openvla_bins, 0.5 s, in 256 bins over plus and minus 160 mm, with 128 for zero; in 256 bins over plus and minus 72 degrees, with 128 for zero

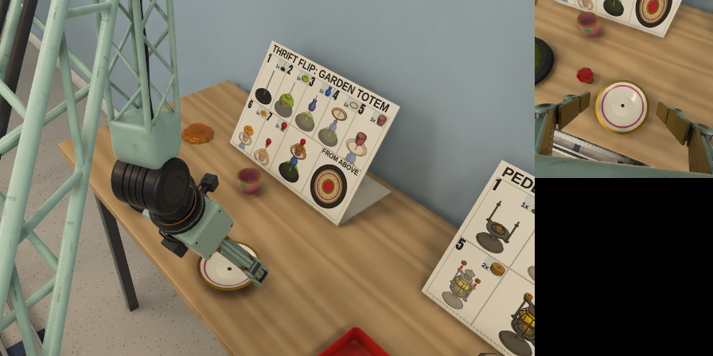R -79 163 998, 27 47 84, 79 40 -47, 155. Base. Camera 807, 1 -77 -64

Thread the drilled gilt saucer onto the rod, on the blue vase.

128 137 136 128 128 128 224 128 128 128
